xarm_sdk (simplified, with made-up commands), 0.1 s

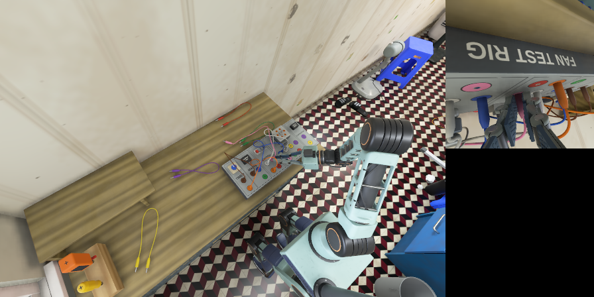R 416 -102 58, 65 59 -49, -67 74 0, 11. Base. Camera 248 396 952, 36 -30 -88, -58 -81 4
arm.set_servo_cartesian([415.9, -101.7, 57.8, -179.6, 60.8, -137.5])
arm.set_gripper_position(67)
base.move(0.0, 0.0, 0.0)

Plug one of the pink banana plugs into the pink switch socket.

arm.set_servo_cartesian([416.6, -102.3, 56.8, -179.4, 60.4, -137.3])
arm.set_gripper_position(159)
base.move(0.0, 0.1, 0.0)
